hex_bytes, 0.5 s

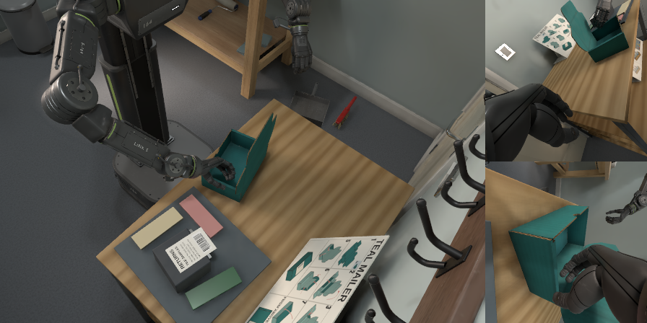R 14 974 584, 68 65 -36, 42 6 91, 24, tips 12 20 104, 18 57 105, 3 57 105, -11 55 102, -23 58 92. L 255 918 1040, 2 99 -14, -18 14 97, 18, tips 13 -24 105, 17 -54 105, 4 -54 105, -10 -55 102, -23 -57 92. Base. Camera 1868, 6 83 56, 100 -7 0

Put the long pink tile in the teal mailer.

8E583D59D91EAB1B0E35380771680C8019028017FF8FB8017FF8F68028048DA7FD800800800800800800C8C800800800800800800800800800800800800800800800800800800
